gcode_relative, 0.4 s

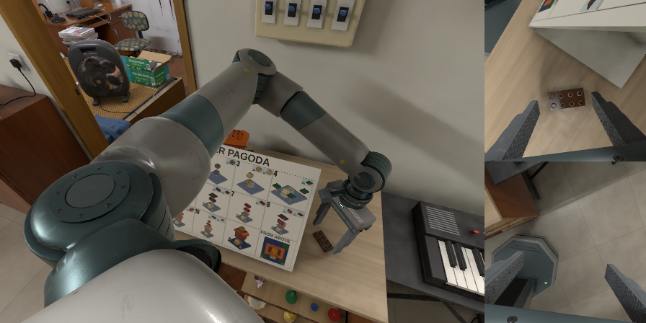R 431 -294 1104, 0 0 -100, 0 -100 0, 128. L 495 174 843, -12 3 -99, 28 96 0, 83. Base. Head 52 45. Camera 105 64 1469, 43 56 -71, 79 -61 0

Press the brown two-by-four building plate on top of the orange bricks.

T2 G91 G1 X0.0 Y1.5 Z0.1
